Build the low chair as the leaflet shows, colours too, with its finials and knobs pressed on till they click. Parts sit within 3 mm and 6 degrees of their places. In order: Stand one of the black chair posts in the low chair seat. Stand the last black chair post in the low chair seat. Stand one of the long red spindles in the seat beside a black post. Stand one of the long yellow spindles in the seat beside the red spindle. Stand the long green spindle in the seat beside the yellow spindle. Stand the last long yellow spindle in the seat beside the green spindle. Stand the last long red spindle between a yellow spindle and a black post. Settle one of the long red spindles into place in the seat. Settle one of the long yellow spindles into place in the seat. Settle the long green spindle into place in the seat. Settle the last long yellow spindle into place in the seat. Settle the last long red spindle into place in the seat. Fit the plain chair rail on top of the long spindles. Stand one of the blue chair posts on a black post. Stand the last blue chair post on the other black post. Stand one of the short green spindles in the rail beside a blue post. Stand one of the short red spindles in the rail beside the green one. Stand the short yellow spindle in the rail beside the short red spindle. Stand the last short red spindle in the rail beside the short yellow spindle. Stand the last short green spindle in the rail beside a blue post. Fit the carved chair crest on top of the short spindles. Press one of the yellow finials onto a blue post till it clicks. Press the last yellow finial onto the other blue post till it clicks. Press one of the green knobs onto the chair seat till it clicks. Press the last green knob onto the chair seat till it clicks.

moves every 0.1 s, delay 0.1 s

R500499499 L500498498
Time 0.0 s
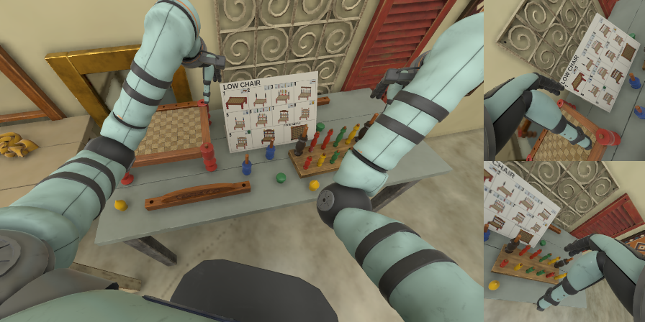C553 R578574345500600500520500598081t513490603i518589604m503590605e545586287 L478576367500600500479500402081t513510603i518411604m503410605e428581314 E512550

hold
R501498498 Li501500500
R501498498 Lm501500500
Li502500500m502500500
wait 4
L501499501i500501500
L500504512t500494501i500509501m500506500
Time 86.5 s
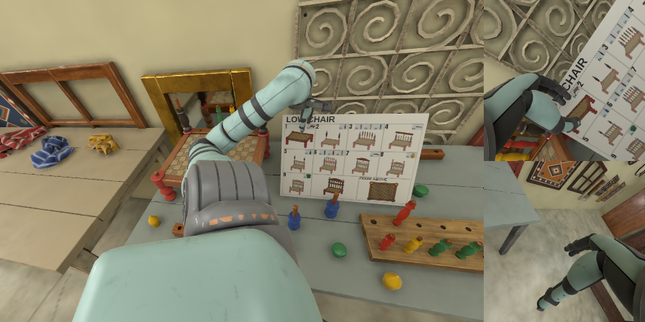C544 R625576196500600499599501517081t513490603i518589604m503590605e565591205 L535590378500600502457502410031t512483604i520439605m505439605e461586350 E581543

L537504471500515500500e524503507
L543506467500517500500
L544506467500517500500
L543506467499517500500e535505505
L543506467499518499500e537507502
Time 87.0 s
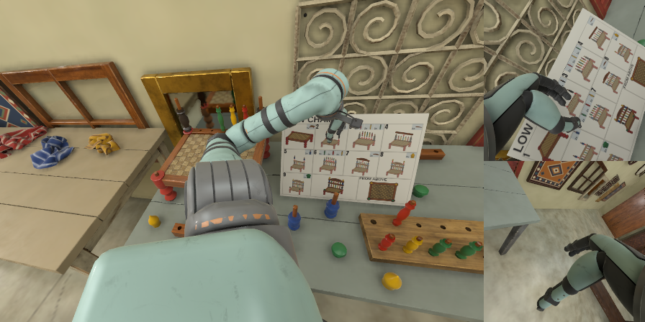C544 R625576196500600499599501517081t513490603i518589604m503590605e565591205 L555594364500600503434502425031t512483604i520439605m505439605e473586353 E581543

L543506467500518499500e538507500
L543505467500518500500e540508497
L544506466499517500500e542509494
L544506466499517499500e542510490
L544506467500517499500e542511487
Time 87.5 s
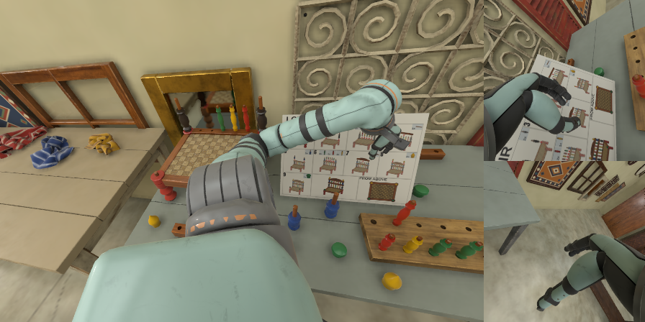C544 R625576196500600499599500517081t513490603i518589604m503590605e565591206 L579598347500600502414501450031t512483604i520439605m505439605e494589353 E581543

L544506467499517499500e542510484
L543506466499516499500e541509482
L543506466500516499500e541507480
L543506467500516499500e540504478
L544505467500515499500e539501476
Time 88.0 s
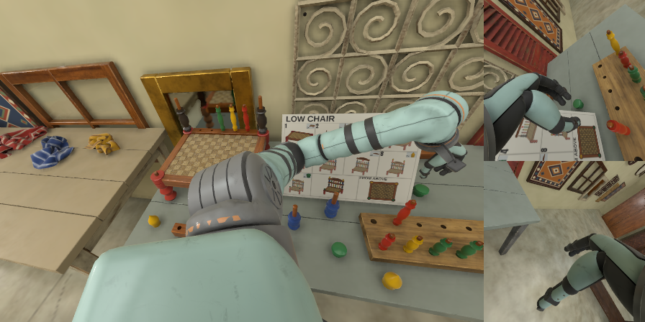C544 R625575196500600499599500517081t513490603i518589604m503590605e565590206 L603603330500600501402500478031t512483604i520439605m505439605e516593345 E581543

L544506466499514499500e539499474
L543507466499514500500e538497473
L543506467500514499500
L544506466500513499500
L543506466500512499500
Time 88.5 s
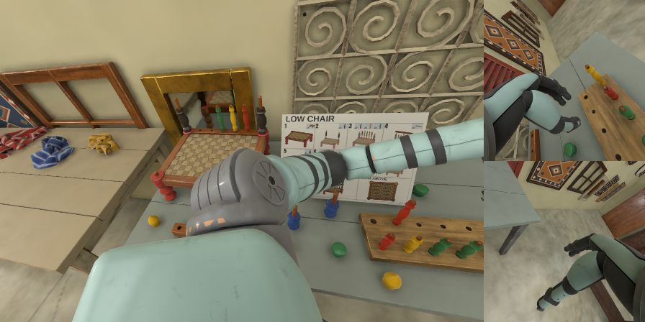C544 R625575196500600499599501517081t513490603i518589604m503590605e564590206 L628607313500600500400500504031t512483604i520439605m505439605e537592332 E581543

L542506467500511499500
L539507470500510499500
L534509474500509499500
L523513481500507499500
L512515489500504499500
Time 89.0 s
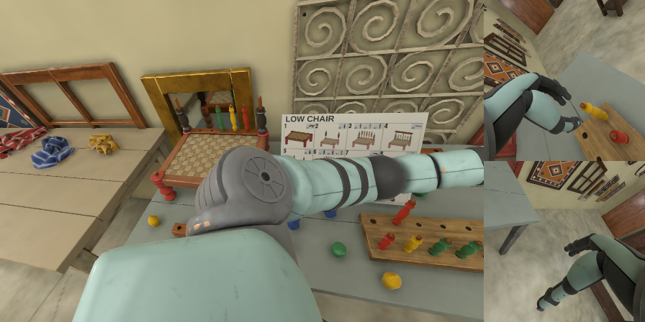C544 R624575196500600499599501517081t513490603i518589604m503590605e564590207 L649612298499600500403499523031t512483604i520439605m505439605e555582315 E581543

L504509495500502499500
L500502498
hold
hold
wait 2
L498498500
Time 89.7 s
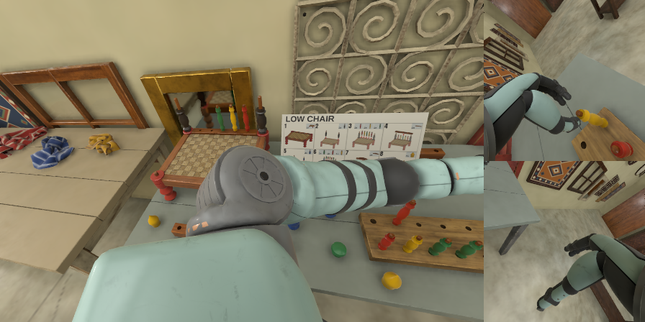C544 R624575196500600499599501517081t513490603i518589604m503590605e564590207 L652616296500600500403500526031t512483604i520439605m505439605e557580311 E581543

L497498500
hold
hold
hold
L497506499
L497515499501501499500
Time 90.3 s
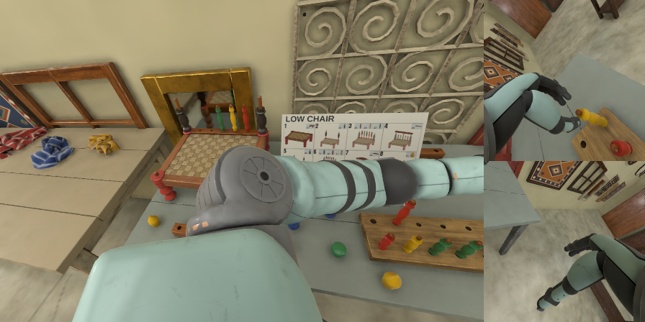C544 R624575196500600499599501517081t513490603i518589604m503590605e564590207 L651617296500600500403500526031t512483604i520439605m505439605e557580311 E581543

L497522499
L498526500
L498525500
L498521499
L499515499
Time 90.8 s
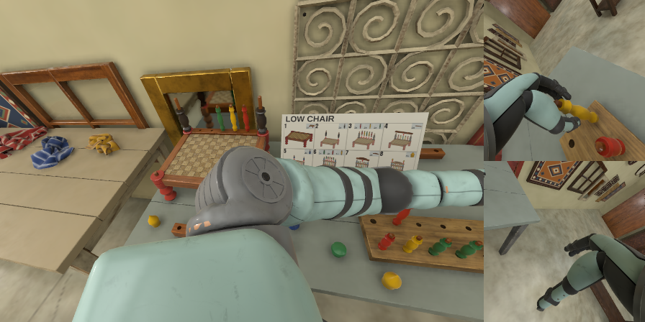C544 R624575196500600499599501517081t513490603i518589604m503590605e564590206 L651630296500600501404500527031t512483604i520439605m505439605e556584309 E581543

L499510500
L498504500
hold
L498498499
hold
Lt500498500i500502500m500502500
Lt500496500i500504500m500504500
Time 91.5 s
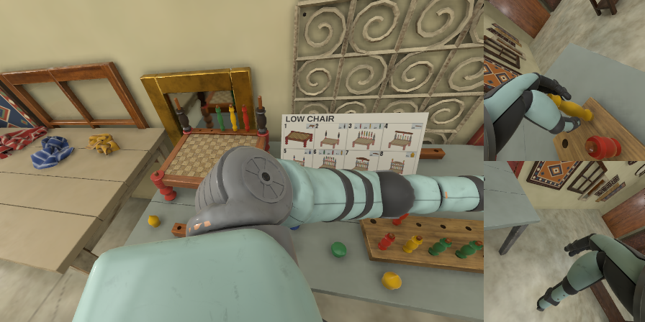C544 R624575196500600499599501517081t513490603i518589604m503590605e564590207 L651635296501600501404500527031t512483604i520439605m505439605e556585307 E581543

L498498498i500504500
Lt500496500i500504500m500504500
Lt500497500i500504500m500504500
Lt500497500i500504500
Lt500497500i500504500m500504500
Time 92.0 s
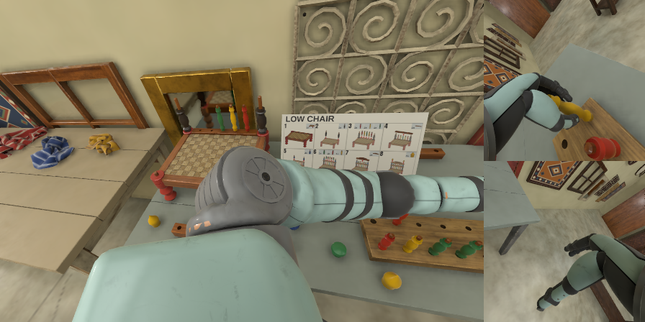C544 R624575196500600499599501517081t513490603i518589604m503590605e564590207 L651635296501600501404500527020t512478604i520445605m505445605e556585307 E581543

Lt500497500i500504500m500504500
Lt500497500i500504500
Lt500502500i500505500m500499500
L498496499t500499500i500501500m499500500
L498486499t501493498i499502499m500503499
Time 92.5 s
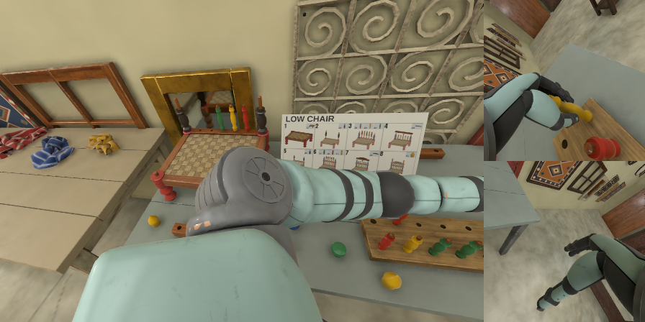C544 R624575196500600499599501517081t513490603i518589604m503590605e564590207 L651635296501600501404500527016t512477604i520449606m505447605e556585307 E581543

L498474499500499500500t501487496i499503498m500506498
L498463500500497500500t501492498i499502499m500503499
L498455500500495500500t501492498i500504499m500504499
L498449499500494500500t501491498m500505498
L497446500500493500500t501490497i499506498
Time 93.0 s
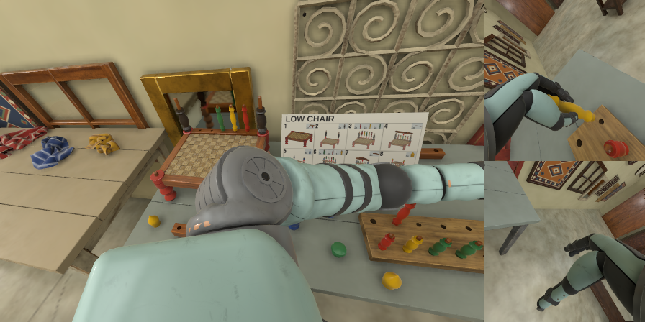C544 R624575196500600499599501517081t513490603i518589604m503590605e564590206 L651617295501600501402501521014t513475604i520449605m505448605e556583311 E581543

L493446503500493500500t501488497m499506497
L488447507500493500500t501487496i498507498m499507497
L480451512500492501500t501486496
L474455516500491501500t501485495i499508497m500507497
L467462520500491500500
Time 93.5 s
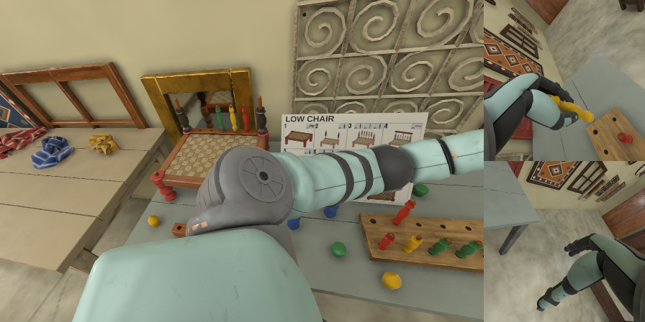C544 R624575196499600499599501517081t513490603i518589604m503590605e564590207 L644590300501600501400500507013t513474604i520449605m505449605e556577316 E581543

L462469524500491500500
L459477527500491501500
L457483528500491501500e479501530
L456487529500491501500e475500532
L455489530500490502500e473500531
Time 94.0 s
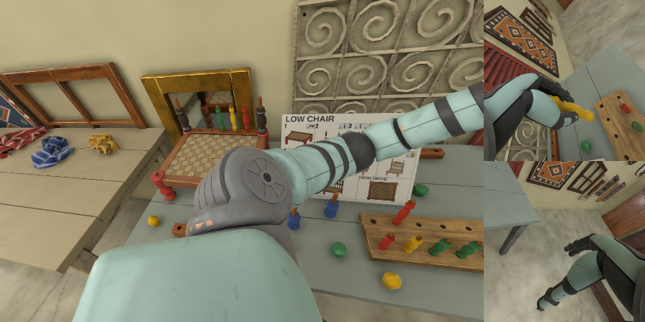C544 R625575196500600499599501517081t513490603i518589604m503590605e564590206 L623576314502600501401502489012t513474604i520450605m505449605e547578331 E581543

L455491530500490502500
L455492529499490501500
L455492529499489501500
L454493529500489501500e460489529
L454493529500489501500e458488525
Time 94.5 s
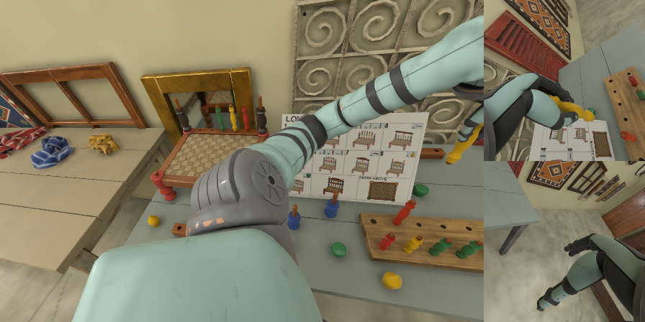C544 R625575196500600499599501517081t513490603i518589604m503590605e565590206 L599572330501600501405502469012t513474604i520450605m505449605e528576348 E581543

L455492529500489502500e456486523
L455492530500489502500e455486519
L458493528500489501500e457489514
L474495516500493501500
L491497504
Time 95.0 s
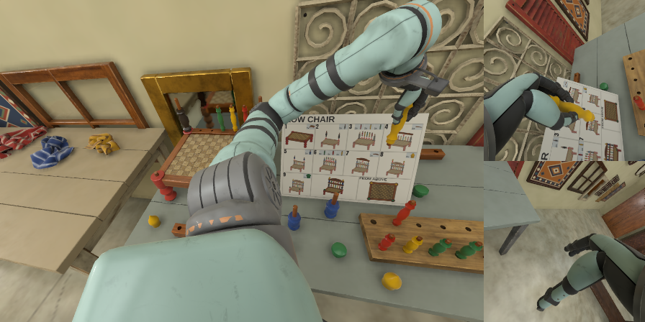C544 R625576196500600499599501517081t513490603i518589604m503590605e565591206 L576569345501600501413502451012t513474604i520450605m505449605e504570359 E581543

hold
L500499499
L496498501500499500500
L479496512499495500500
L462493524499491500500e466499504
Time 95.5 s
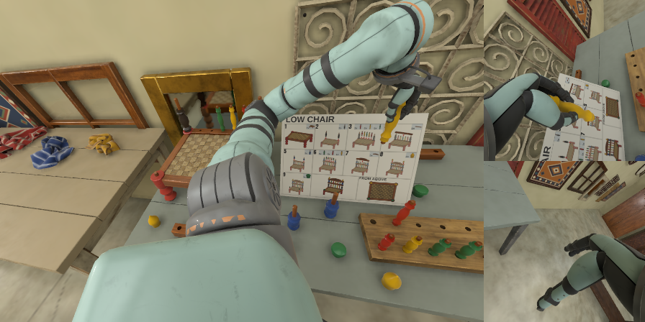C544 R625576196499600499599501517081t513490603i518589604m503590605e565591206 L574568347500600501414501449012t513474604i520450605m505449605e501569361 E581543

L455492529500489500500e462501502
L454492529501488501500e462501500
L455491529501488501500e459496499
L455491529500488501500e460496497
L455492529500488501500t500486496i498507498e461496495
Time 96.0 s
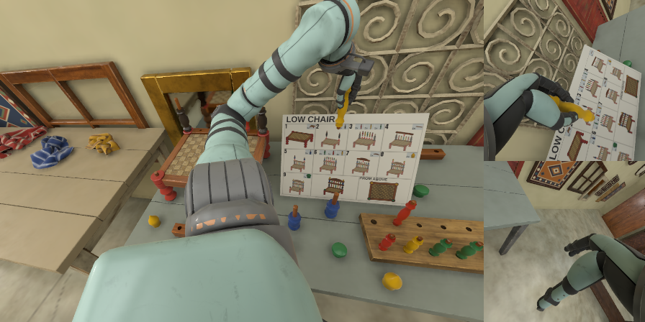C544 R625575196499600499599501517081t513490603i518589604m503590605e565590206 L550565363501600500427501432012t513474604i520450605m505449605e480569361 E581543

L455492529501488501500e462495493
L455491529501488501500e466495492
L454491529500488501500e465495490
L454492529500488501500e471497490
L454491529501488501500e472497489
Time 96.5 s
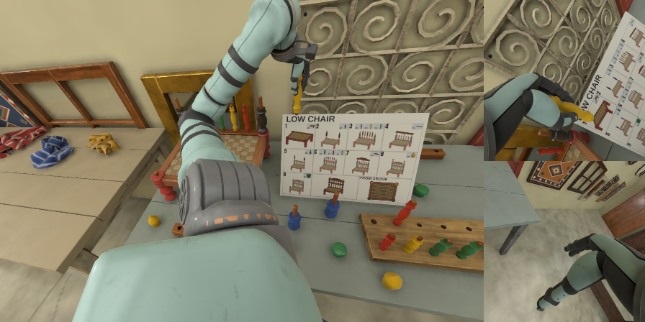C544 R625575196500600499599501517081t513490603i518589604m503590605e565591206 L526561379500600500443500418013t512474604i520449605m505449605e460567356 E581543

L455492530501488501500e477498490
L455492530500488501500e480496491
L454492530500488501500e484499492
L454491529501488500500e485498492
L454492529501489500500e487497493
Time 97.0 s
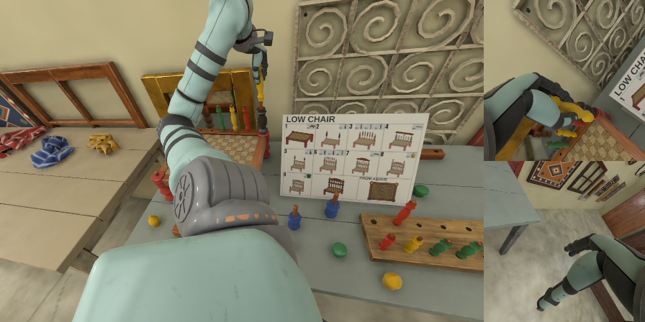C544 R625576196500600499599501517081t513490603i518589604m503590605e565591205 L501557396500600500463500407013t512474604i520450605m505449605e448566351 E581543

L453492529501489501500
L454492529501489501500
L455493529501489501500
L455495529501490501500e509502505
L454497530500490500500e513502507
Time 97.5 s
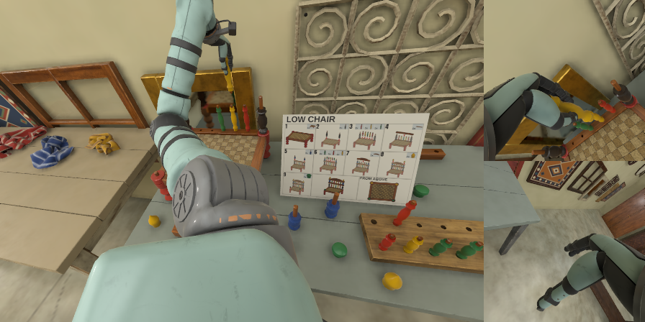C544 R625576196500600499599501517081t513490603i518589604m503590605e566591205 L477554413500600500482500402013t512474604i520450605m505449605e445565349 E581543

L454504529500490500500
L456511528501490501500
L460521525501491501500
L464530522501491501500
L473540516501491501500
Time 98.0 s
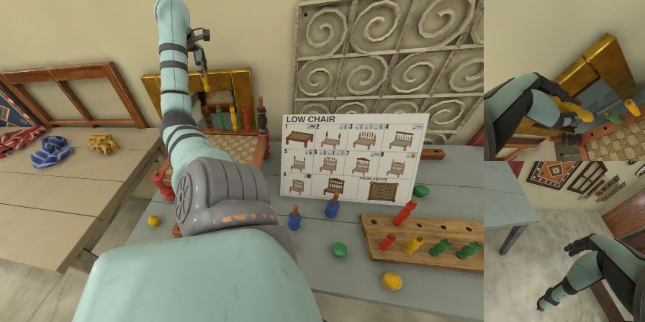C544 R625576196500600499599501517081t513490603i518589604m503590605e566591205 L454560428501600500499500400013t512474604i520450605m505449605e450565352 E581543

L482548510501492501500
L490552504501492501500
L496551501501493500500
L499548499500494500500
L500542498500495500500
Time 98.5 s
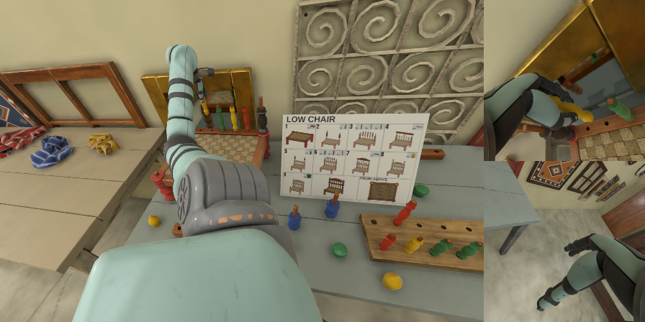C544 R625576196500600499599501517081t513490603i518589604m503590605e566591205 L447588432500600500514500401013t512474604i520450605m505449605e448579346 E581543

L499533498500497500500
L499524499500498500500
L499512499
hold
hold
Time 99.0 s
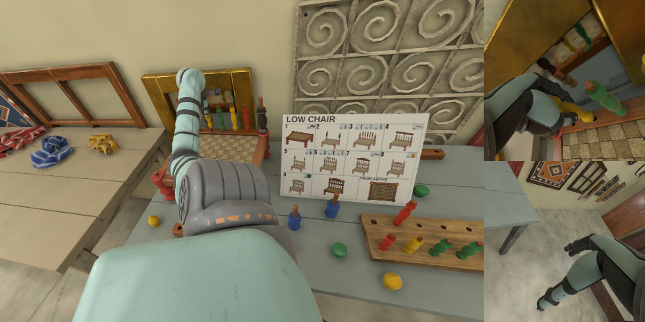C544 R625576196500600499599501517081t513490603i518589604m503590605e566591205 L447602432499600500519500402013t512474604i520450605m505449605e449588342 E581543

hold
hold
hold
L500498499
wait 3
L500501499501500500500
L500503499502500501500
L499505498
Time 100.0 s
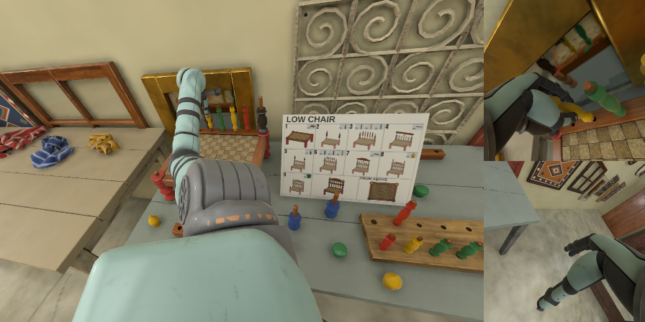C544 R625576196500600499599501517081t513490603i518589604m503590605e566591205 L448602432499600501519501402013t512474604i520450605m505449605e449588342 E581543

L499505498
L499504499
L499504499
L499504499
L499506500
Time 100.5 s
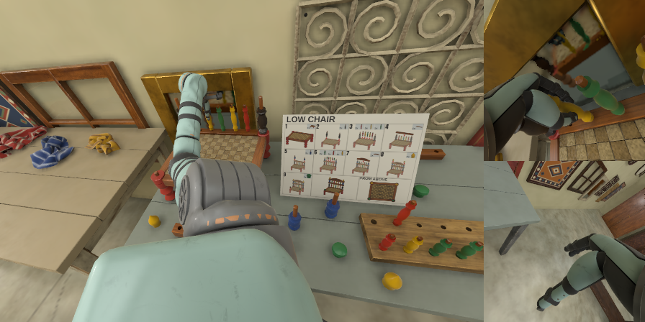C544 R625576196500600499599501517081t513490603i518589604m503590605e566591205 L448605432498600502519502402013t512474604i519450605m505449604e449590341 E581543

hold
hold
hold
L498501499t500492498i500503499m500503499
L498499499t501500500i500501500m500501500
Lt500501500i500499500m500499500
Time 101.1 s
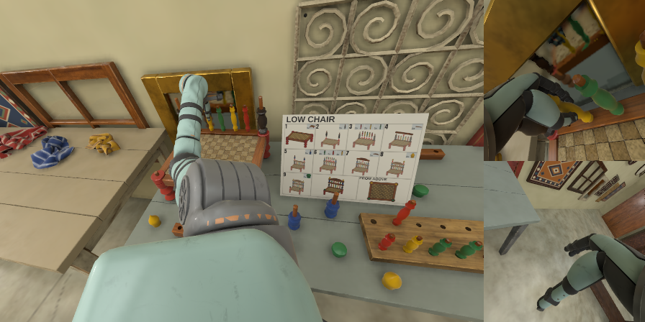C544 R625576196500600499599501517081t513490603i518589604m503590605e565591206 L448606433498600502519502402013t512474604i520450605m505449604e449590341 E581543

L499499499t500502500i500498500m500498500
Li500497500m500497500
L499496499t500502500i500497500m500497500
L499486499t500507500i500492500m500493500
L500474498t500506500
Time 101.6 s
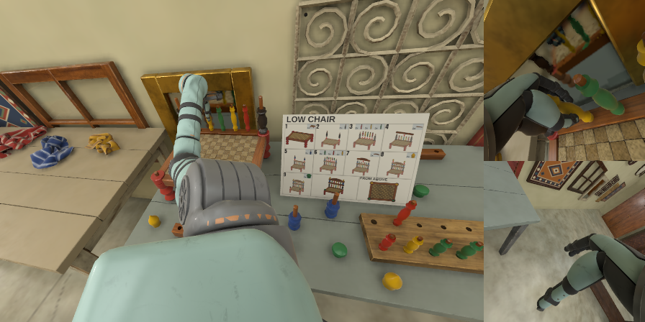C544 R625576196500600499599501517081t513490603i518589604m503590605e566591205 L448606433498600502519502402019t512477604i520447605m505446605e449590341 E581543

L500463498t500504500i500494500
L500456498500501500500m500498501
L507454493500504500500m500499501
L516457485500508500500
L528469477500511500500
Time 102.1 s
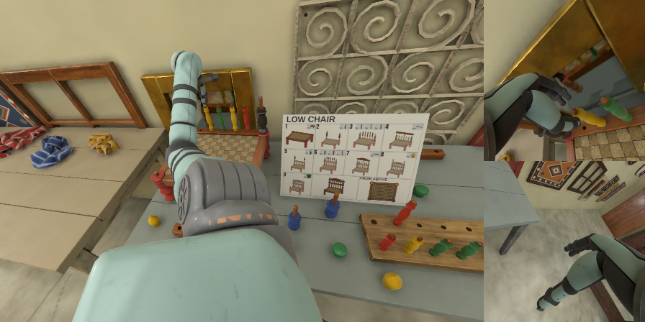C544 R625576196500600499599501517081t513490603i518589604m503590605e566591205 L449587431498600502516502401031t512483604i520439605m505439605e448582345 E581543

L537482471499512500500
L541490468499513500500
L542494467499514500500
L543496467499515499500
L543496466499516499500e500506497
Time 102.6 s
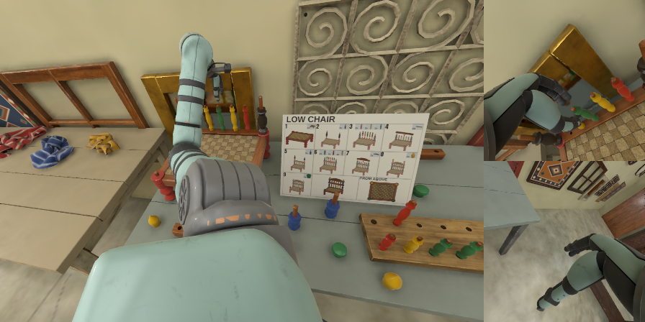C544 R625576196500600499599501517081t513490603i518589604m503590605e566591205 L469577417498600503493502400031t512483604i520439605m505439606e449585344 E581543

L543495466499517499500e499502498
L543495466499517499500e497496500
L542495466498517499500e498494502
L543496467498518499500
L544495467499519499500
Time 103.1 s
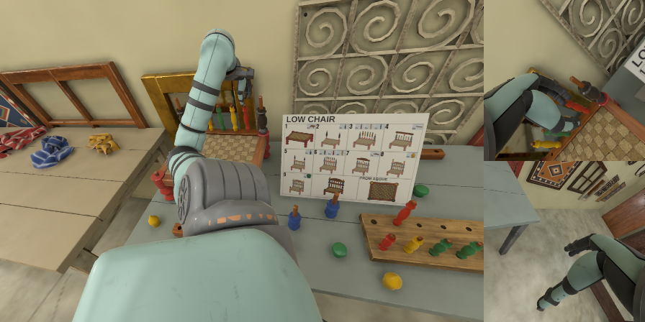C544 R625576196500600499599501517081t513490603i518589604m503590605e566591205 L493575399498600503463502407031t512483604i520439605m505439606e448585343 E581543

L543496466499519499500e508493508
L542496466499519499500e511495509
L539495469499518499500e513494510
L524496481499511499500e510497507
L507498492499504499500
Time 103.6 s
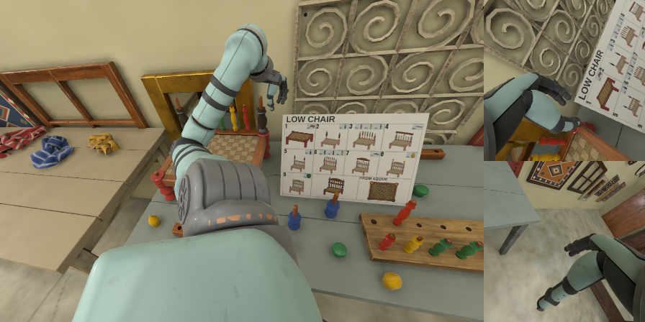C544 R625576196500600499599501517081t513490603i518589604m503590605e565591205 L516573382499600503434501425031t512483604i520439605m505439606e452581348 E581543

L500499498
hold
hold
hold
L517497485500508500500
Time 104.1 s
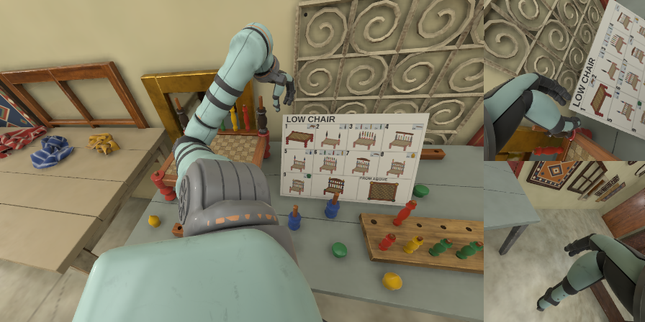C544 R625575196500600499599500517081t513490603i518589604m503590605e565591205 L519573381499600502431501427031t512483604i520439605m505439606e453581348 E581543

L535495472500516500500
L541494468499519500500e523492514
L541495468499519500500e527493514
L540495468500519499500e529493512
L540494468500519499500e530491512
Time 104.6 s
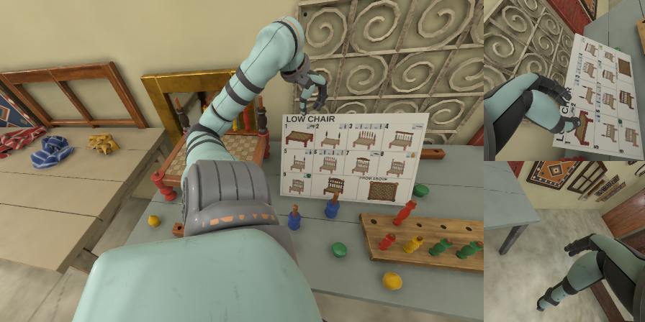C544 R625575196500600499599501517081t513490603i518589604m503590605e565591205 L538571367499600502413500451031t512483604i520439605m505439606e461577354 E581543

L540494467499519499500e534489511
L540495467499519499500e535490510
L541494467499519499500e536488509
L542495467499519499500e539487507
L543496467500518499500e539488505
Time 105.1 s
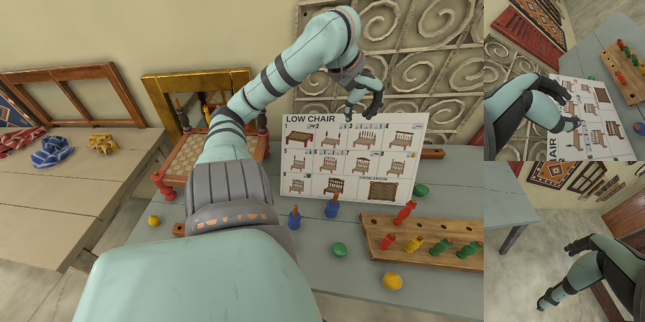C544 R625575196500600499599500517081t513490603i518589604m503590605e565591206 L561569350499600501401499484031t512483604i520439605m505439606e479570360 E581543

L542498466500518499500e544492501
L542503466499518499500e545501497
L541509467499518499500e545511493
L538518469499517499500e545522487
L535527472499517499500
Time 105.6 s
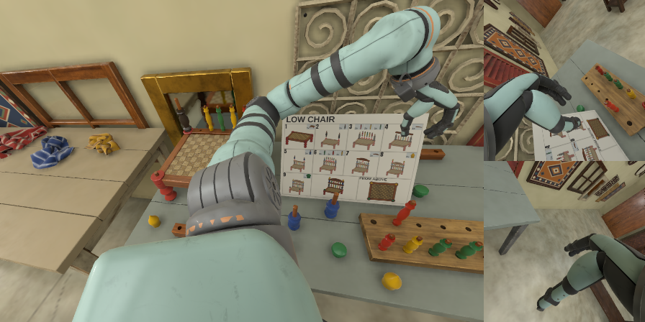C544 R625576196500600499599500517081t513490603i518589604m503590605e565591206 L584573333499600501402499518031t512483604i520439605m505439606e502567361 E581543

L527536478499516498500
L518544484500515499500
L510550490500514499500e505541479
L504550495500513499500e498541479
L501547498500511499500e495534481
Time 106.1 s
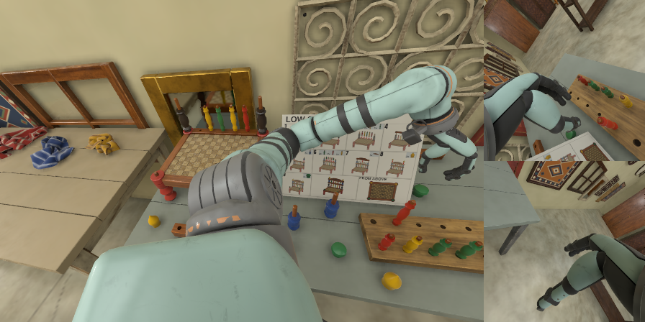C544 R625575196500600499599500517081t513490603i518589604m503590605e565591206 L595597325500600500411500545031t512483604i520439605m505439606e513585351 E581543

L500542499500509500500e495526484
L499533498500507500500e496519487
L499524498500505500500e498514490
L499512499501503500500
hold
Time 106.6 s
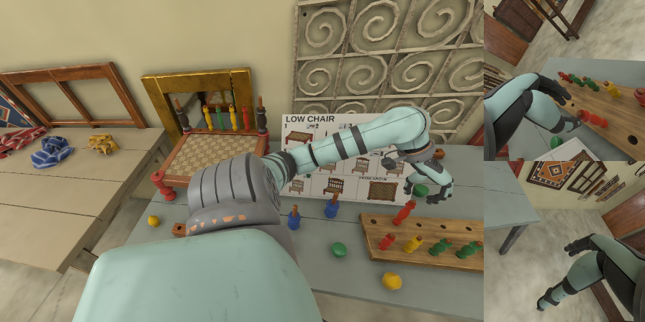C544 R625575196500600499599501517081t513490603i518589604m503590605e565590206 L595616324500600500418500557031t512483604i520439605m505439606e511599343 E581543

L499498499
hold
L499499499
L499506500
L499514500
L499521500
L499526499499499499500
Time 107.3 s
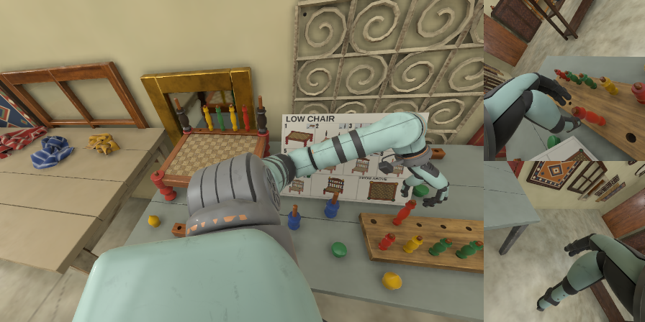C544 R625575196500600499599501517081t513490603i518589604m503590605e565590206 L595620325500600501418500558031t512483604i520439605m505439606e510601342 E581543

L499525499
L499521499e498511488
L499516499501500500500e500509490
L499510499
L499505499
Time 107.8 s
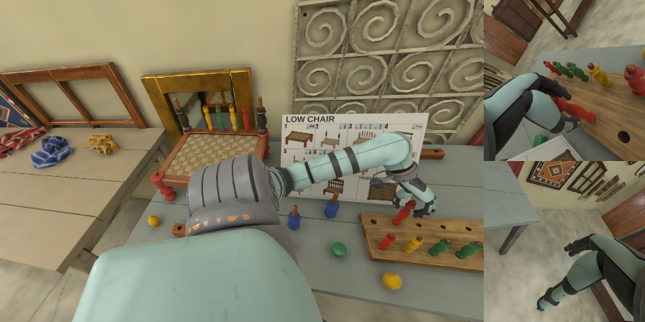C544 R625575196500600499599501517081t513490603i518589604m503590605e565591206 L595633325501600500418501557031t512483604i520439605m505439606e507607336 E581543

hold
hold
hold
Lt500495500i500505500m500506500
hold
Lt500495500i500505500m500506500
